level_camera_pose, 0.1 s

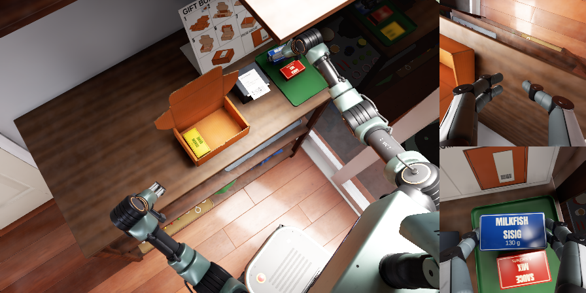R 261 1176 835, -22 88 42, 89 0 46, 101, tips 0 -60 146, 12 58 147, -12 58 146. L -211 1114 231, 10 92 37, -61 35 -71, 32, tips 0 25 145, 12 -24 147, -12 -24 146. Base. Camera 2089, 1 94 34, 100 -1 0
R565794459478588542589500546101t500500500i500500500m500500500 L447778308510592537439535429032t500500500i500500500m500500500 B500500500

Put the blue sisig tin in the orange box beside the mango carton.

R563786450475588540585500553086t500508501i500492501m500491501 L448778307510592537439536429032t500499500i500499500
